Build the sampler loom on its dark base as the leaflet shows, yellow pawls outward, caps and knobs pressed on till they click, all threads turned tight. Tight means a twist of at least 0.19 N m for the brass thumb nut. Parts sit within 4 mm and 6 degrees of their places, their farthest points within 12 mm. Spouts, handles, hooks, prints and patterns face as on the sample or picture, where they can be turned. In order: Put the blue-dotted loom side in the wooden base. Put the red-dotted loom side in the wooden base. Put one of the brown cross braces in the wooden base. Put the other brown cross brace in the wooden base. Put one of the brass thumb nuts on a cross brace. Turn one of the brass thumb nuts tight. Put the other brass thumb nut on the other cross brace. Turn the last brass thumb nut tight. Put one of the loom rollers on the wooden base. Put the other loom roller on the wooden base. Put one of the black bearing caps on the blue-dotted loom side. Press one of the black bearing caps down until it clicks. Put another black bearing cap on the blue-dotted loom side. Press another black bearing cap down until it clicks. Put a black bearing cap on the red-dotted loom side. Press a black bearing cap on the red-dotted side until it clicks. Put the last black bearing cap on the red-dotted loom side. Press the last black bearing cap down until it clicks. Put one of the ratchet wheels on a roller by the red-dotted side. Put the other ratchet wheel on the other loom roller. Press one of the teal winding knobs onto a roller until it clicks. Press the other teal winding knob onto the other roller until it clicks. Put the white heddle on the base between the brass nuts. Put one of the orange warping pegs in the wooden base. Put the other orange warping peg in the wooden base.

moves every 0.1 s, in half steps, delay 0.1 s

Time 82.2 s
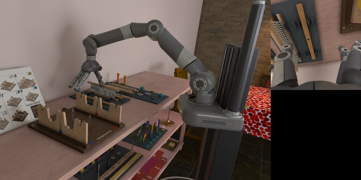C518 R436608585500600500429500429152t500409677i530621660m500589678r470625657e529511565

R502498504500498500500t500510499m500490499
R502500504t500508499m500490499
R504500504502498500500t500507499m500489499
R504502504502496500500t500506500m500488500
R504502506500496500500t500507500m500487500
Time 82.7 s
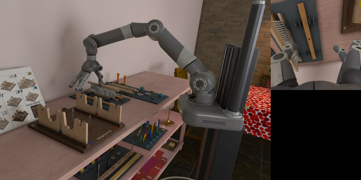C518 R437608586500600501430501428122t500425676i530619662m500570678r470625657e530511566

R504506506500496498500t500507500m500487501
R502508506t500508500m500487500
R502508504500498500500t500509500m500488499
R504508504500496500500t500509500m500488494
R504508504t500510500m500488488
